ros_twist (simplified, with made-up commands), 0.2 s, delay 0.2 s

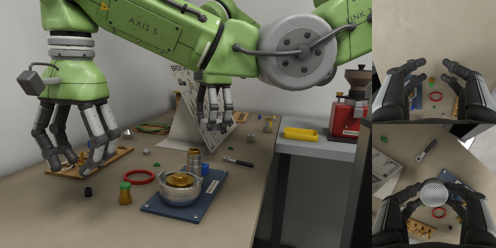R 301 -74 131, 0 0 -100, -45 89 0, 45, tips 19 -31 147, 18 30 146, -18 31 146, -18 -32 146. L 466 272 130, 0 0 -100, 100 -10 0, 32, tips 18 24 146, 18 -24 147, -18 -24 146, -18 24 147. Base. Camera 235 645 287, 18 -96 -22, -98 -19 3

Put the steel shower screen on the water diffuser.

right_twist: {linear: {x: 0.000, y: -0.002, z: 0.000}, angular: {x: 0.00, y: 0.00, z: 0.00}}
right_gripper: {position: 0.030}
right_thumb: {thumb_x: 0.000, thumb_y: 0.000, thumb_z: 0.000}
right_index: {index_x: 0.000, index_y: 0.000, index_z: 0.000}
right_middle: {middle_x: 0.000, middle_y: 0.000, middle_z: 0.000}
right_ring: {ring_x: 0.000, ring_y: 0.000, ring_z: 0.000}
left_twist: {linear: {x: 0.000, y: -0.002, z: 0.000}, angular: {x: 0.00, y: -0.01, z: 0.00}}
left_gripper: {position: 0.032}
left_thumb: {thumb_x: 0.000, thumb_y: 0.000, thumb_z: 0.000}
left_index: {index_x: 0.000, index_y: 0.000, index_z: 0.000}
left_middle: {middle_x: 0.000, middle_y: 0.000, middle_z: 0.000}
left_ring: {ring_x: 0.000, ring_y: 0.000, ring_z: 0.000}
cmd_vel: {linear: {x: -0.014, y: -0.010}, angular: {z: 0.09}}
